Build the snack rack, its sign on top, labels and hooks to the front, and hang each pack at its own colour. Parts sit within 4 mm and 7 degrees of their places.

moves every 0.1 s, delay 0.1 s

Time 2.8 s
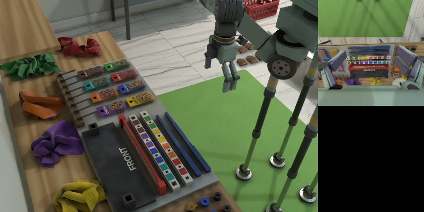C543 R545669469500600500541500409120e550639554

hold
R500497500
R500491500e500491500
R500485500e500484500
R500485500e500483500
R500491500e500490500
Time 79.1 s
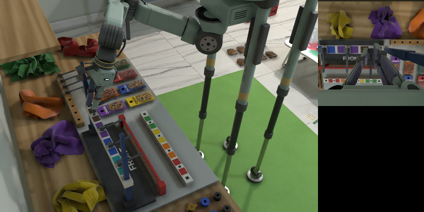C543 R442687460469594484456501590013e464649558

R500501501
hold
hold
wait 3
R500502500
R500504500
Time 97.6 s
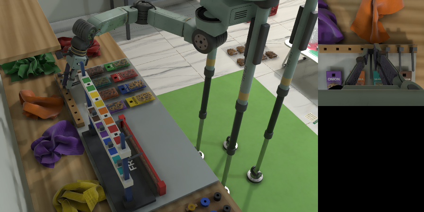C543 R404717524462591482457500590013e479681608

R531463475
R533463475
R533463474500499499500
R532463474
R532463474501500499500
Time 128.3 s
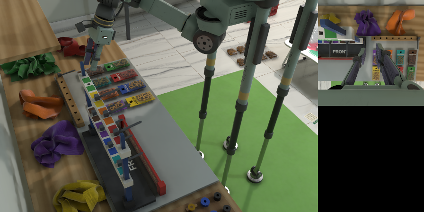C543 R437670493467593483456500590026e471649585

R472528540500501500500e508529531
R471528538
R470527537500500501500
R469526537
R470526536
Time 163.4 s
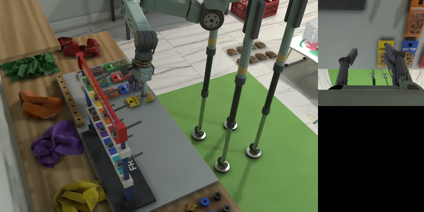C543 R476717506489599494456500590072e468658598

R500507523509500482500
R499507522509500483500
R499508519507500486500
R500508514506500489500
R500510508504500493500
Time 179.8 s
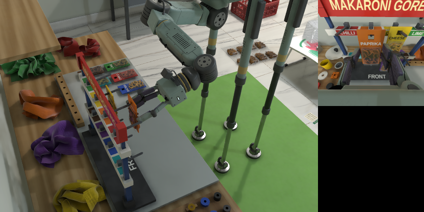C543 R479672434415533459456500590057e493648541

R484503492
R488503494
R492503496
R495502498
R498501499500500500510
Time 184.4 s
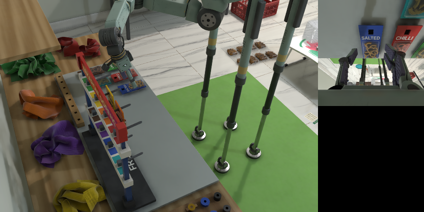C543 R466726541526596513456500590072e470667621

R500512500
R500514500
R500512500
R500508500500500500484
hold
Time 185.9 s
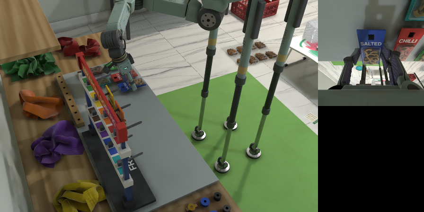C543 R466728539522597512456499590057e470668621

R504487467492500515500
R505488465492500516500
R505489464492500517500
R506489462492500517500
R507489460492500516500e499488474
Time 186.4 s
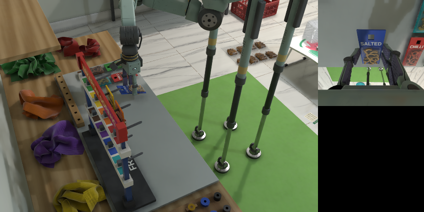C543 R468721522495600498456499590057e469660613

R508489458491500516500e500490470
R509489455491500516500
R510490454492500516500
R511490452492500516500
R511491450492500516500
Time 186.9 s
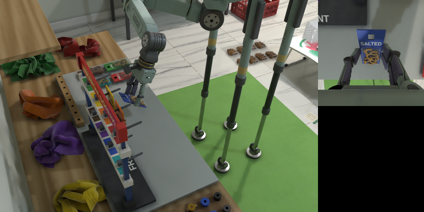C543 R473715498465592483456499590057e470652595

R511491450491500517500
R511491451491500517500e512498452
R510491453492499517500e510512453
R509492454492500517500e512515454
R509493456492500516500e517507457
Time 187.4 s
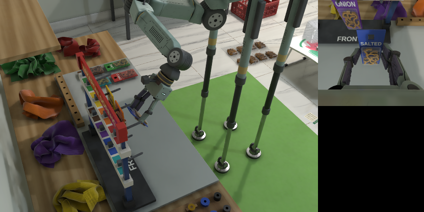C543 R479710471439573470456499590057e476651568

R509493458492500516500
R508493459492500517500
R507493458492500517500
R505494463493500515500e525503466
R503495468493500512500e523502472
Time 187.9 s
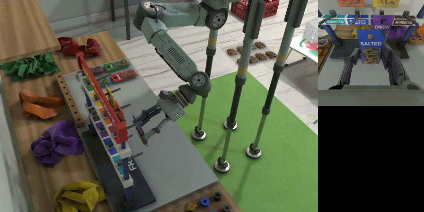C543 R484706447420546461456499590057e487655545

R498497477495500508500e515502483
R493501487498500504500
R491502495500500502500
R494501498
hold
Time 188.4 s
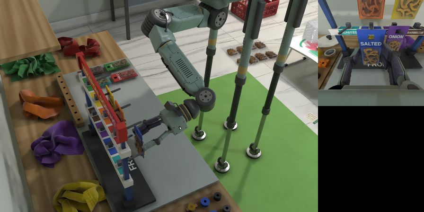C543 R483705436415532459456500590057e494656536

R498501500
hold
hold
hold
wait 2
R497500499
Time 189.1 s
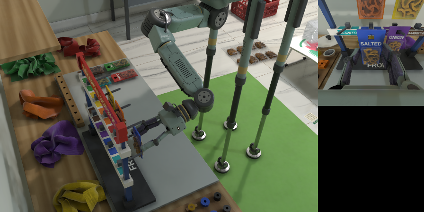C543 R482705436415532459456500590057e494656537

R494501497
R488502494
R483503492
R482504492
R484504492
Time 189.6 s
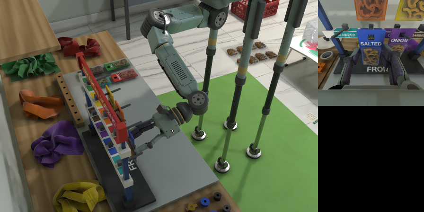C543 R476706433415533459456500590057e494657536

R488503494
R492502496
R495502498
R497502499500500500509
hold
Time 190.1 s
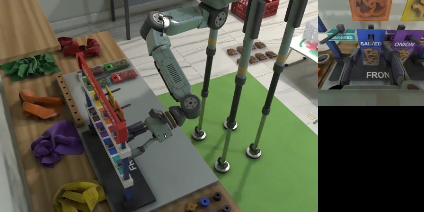C543 R471708430415532459456500590057e493660536

hold
hold
hold
hold
R503499501
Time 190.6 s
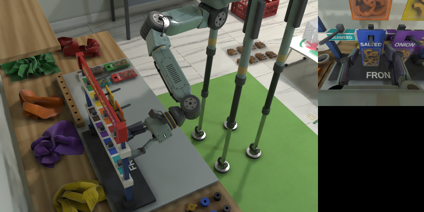C543 R471708430415532459456500590066e493660536

R506498503
R510496507500500499500
R512495513501500498506
R510497524503500494500
R504499535505500490500e483482527
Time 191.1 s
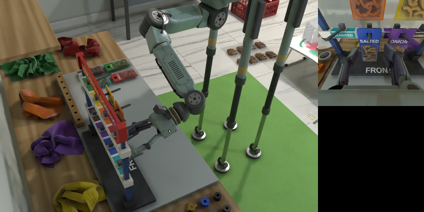C543 R476707435416535459456500590069e492658538

R497502546507500487500
R493504553508500484500
R491506556509501482500
R490506555509501482500e472505553
R487506554509500482500e474512554
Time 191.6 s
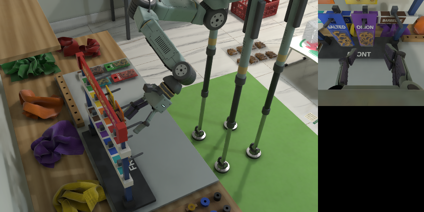C543 R473708461429561465456500590072e480650559

R483507553509500482500
R480506550509500482500
R476506549509500482500
R472507548509501482500
R470508548509501482500
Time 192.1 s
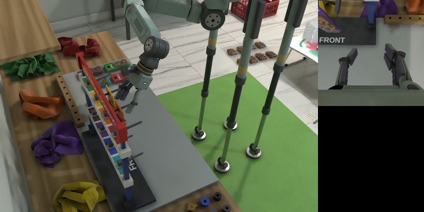C543 R463711489454586477456500590072e470654588

R470508547509500482500
R470507546509500483500
R469508547509500483500
R471508546509500483500e501505519
R470508547509500482500
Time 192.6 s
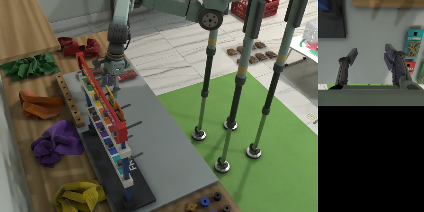C543 R447716515485598492456500590072e469660608

R471508547509500483500
R471509547509500483500
R472508545509500484500
R476509540508500486500
R482511531506500489500e499498492
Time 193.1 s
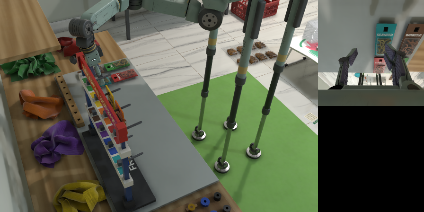C543 R431720540517598508456501590072e468664612

R488512520505500493500e500492491
R493511509e500495494
R498509502501500500500e499503498
R499507501e499504500
hold
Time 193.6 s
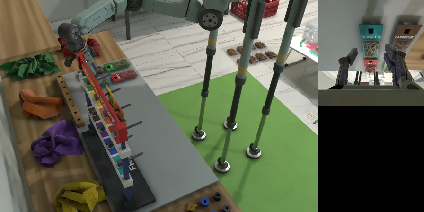C543 R427726548527596513456500590072e468664609

R500501500
hold
hold
R500503499
R501508499
R501513499
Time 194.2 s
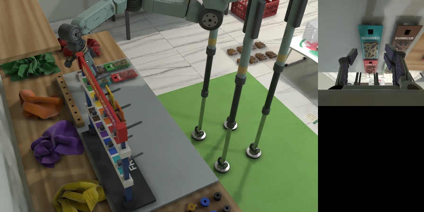C543 R427727548526596513456500590072e468664610

R500515500
R500512500
R500507500500500500484
hold
hold
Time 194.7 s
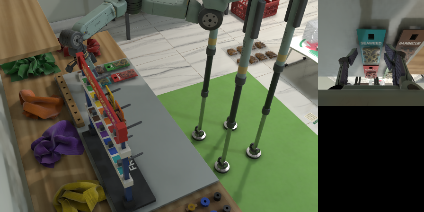C543 R427733547526596513456500590072e467667610

hold
hold
hold
R500496500
R501491499
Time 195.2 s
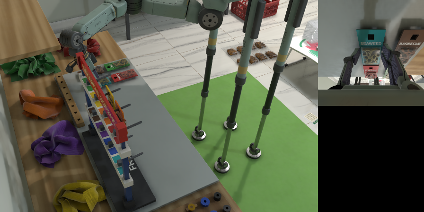C543 R427733547526596513456500590057e467667610

R504487494499500502500
R508485485498500505500
R515486472496500509500
R522488461494500512500
R526489454492500514500
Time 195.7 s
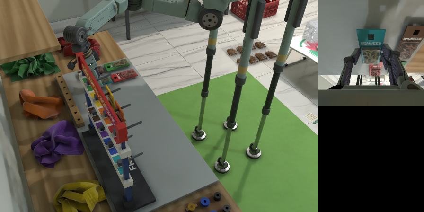C543 R430727541519598510456499590057e468663610

R526489453492500514500
R526489453492500514500
R526489454493500515500
R528489453492500515500
R528490453492500514500
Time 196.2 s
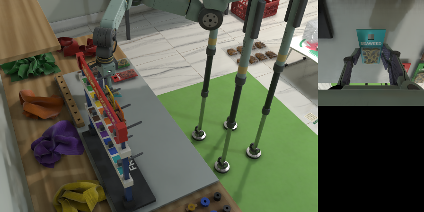C543 R445721515491600496456499590057e470655606

R527491455493500514500
R528491454493500515500e502497469
R527491456492500514500e501504468
R528491455492500514500e504501463
R528491454492500515500
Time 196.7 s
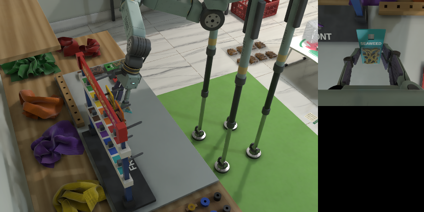C543 R460716490464592483456500590057e471651590

R529492454493500515500e509502455
R527492455493500515500e510510453
R526493453492500515500
R525492451492500515500
R523492452493500515500
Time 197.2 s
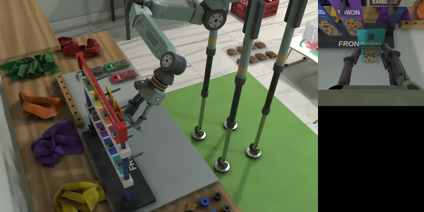C543 R475711464440575471456500590057e477652564

R523493451493499515500
R521494450492499515500
R520494449492500515500
R520494450493500515500
R518494455493500514500e540507462
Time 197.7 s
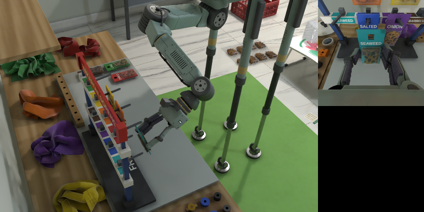C543 R487707437423551463456500590057e493655538

R514496459494500512500e538506469
R504497471496499508500e524508480
R496500485498499504500
R492501493
R494501497
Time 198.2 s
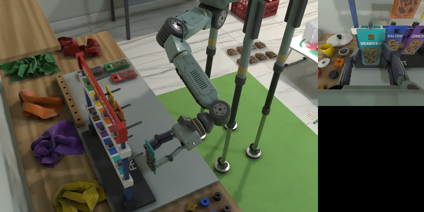C543 R493705419415533459456500590057e509660523

R496501499
hold
hold
R500500500
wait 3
R498501499
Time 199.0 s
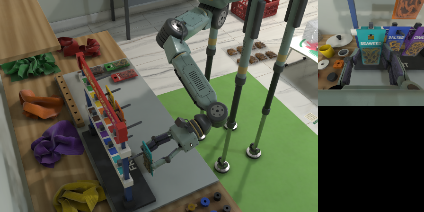C543 R491705418415533458456500590057e509660523

R494502497
R488503494
R484504491
R482504491
R484503492
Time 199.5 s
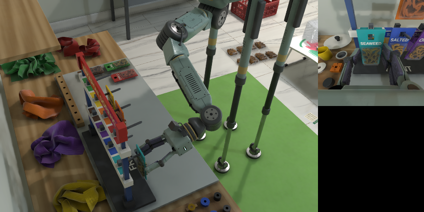C543 R485707415415533459456500590057e509662523

R488503494
R492503496
R495502498
R496501499500500500509
hold
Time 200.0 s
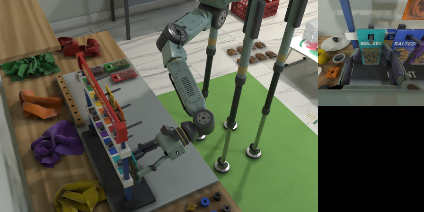C543 R480708412415533458456500590057e509665522

hold
hold
hold
hold
R503499501
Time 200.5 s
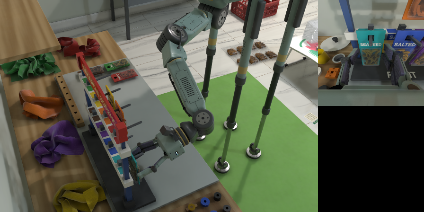C543 R480708412415533458456500590066e509665522

R506497503
R511496507
R513495512501500499506
R512496524503500494500
R508498536505501490500
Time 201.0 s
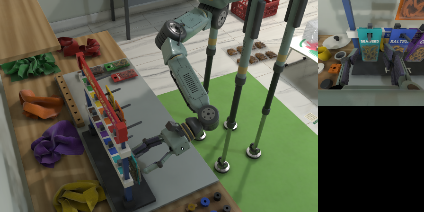C543 R485707417416535458456500590066e508662524

R503500546507501487500
R501503553508500484500
R498504555508500483500e466481542
R496504555508501483500e470484543
R494505556509501484500
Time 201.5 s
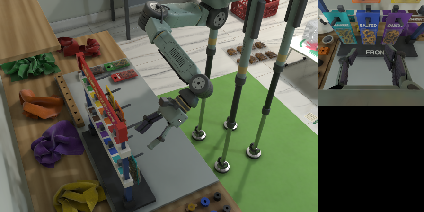C543 R486708443429560464455500590072e491652541

R492506555508501485500
R490507554508501485500
R487507555508500485500
R486508553507500486500
R485508554507501486500
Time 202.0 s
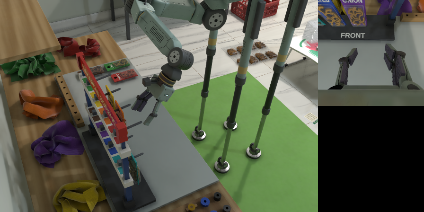C543 R481711473448582474456500590072e477649568

R485508554507501486500
R486508554507500487500
R485508554507500486500
R485508552507500486500
R485507554507501486500
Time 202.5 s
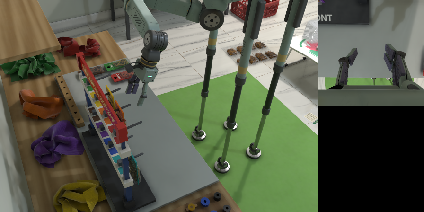C543 R473715502470594485456500590072e470652597

R485507554508501486500
R484506553508500485500
R483506553508500485500
R483506554508500485500
R484506554508500484500
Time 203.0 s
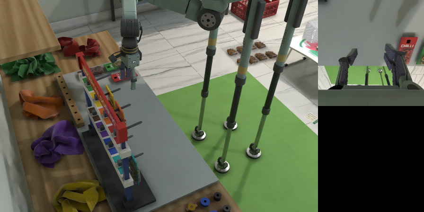C543 R465718532496600498456500590072e472658621

R483506553508500484500
R483506551508500485500
R486507544507500488500
R490508533505500491500e505495509
R494510519503500494500e503494504
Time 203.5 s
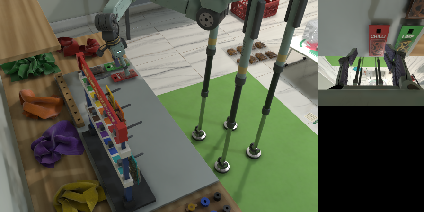C543 R457722558523597510456501590072e476663635

R497511509e501498501
R499510503e499503499
R499506500
hold
R500501500501500500500
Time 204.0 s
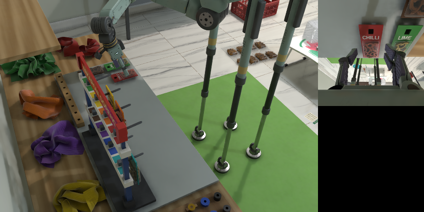C543 R456726562526596512456501590072e476662637

R500500500
hold
hold
R500504500
R500508500
R500512500
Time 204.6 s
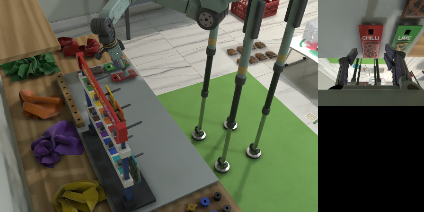C543 R456727562526596513456500590072e476663636

R500514500
R500512500
R500508500500500500484
hold
R500500500
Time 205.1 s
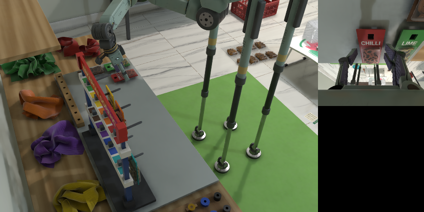C543 R456733562526596513456500590072e476666636

hold
hold
hold
R500496500500500500497
R501491499
